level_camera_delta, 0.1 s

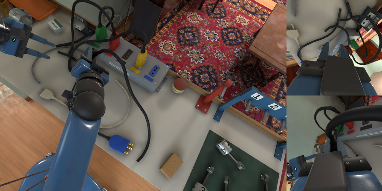R -108 442 341, -12 32 94, 75 65 -12, 22. L -268 473 367, 52 80 29, 31 -50 81, 34. Camera 1485, 12 90 41, 99 -13 0

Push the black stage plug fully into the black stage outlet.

R526500505490508485487 L501499501507514492500
